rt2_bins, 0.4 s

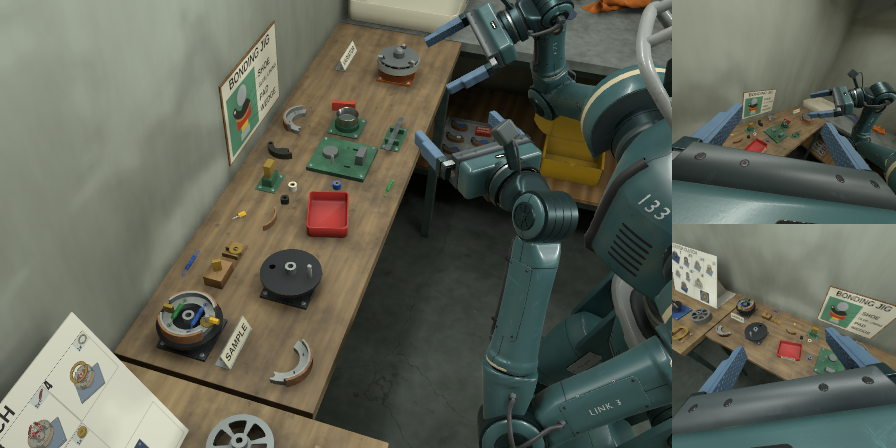R 364 -351 1231, 86 14 -49, 29 -93 24, 110. L 373 -53 1299, 40 -91 -7, -92 -40 2, 110. Base. Camera 529 750 1888, 2 -72 -70, -100 -3 0

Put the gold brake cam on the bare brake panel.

0 128 128 128 128 128 128 0 128 128 128 128 128 128 0 186 98 105
